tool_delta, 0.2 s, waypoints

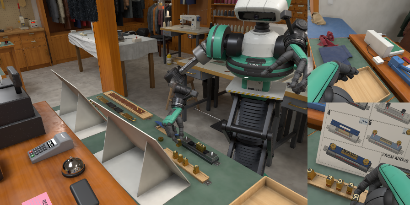R 75 589 891, 25 90 -37, -82 -1 -58, 1, tips 15 35 125, 16 59 125, 7 44 68, -10 40 60, -21 40 54. L 371 273 724, -73 63 -27, -38 -4 92, 96, tips 15 12 123, 21 -106 124, 4 -106 125, -13 -107 122, -28 -104 102. Camera 1499, -2 42 91, 100 5 0

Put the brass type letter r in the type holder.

R518463516501500500499t502513496i502490497m500500498r500501498l500500499 L500499500
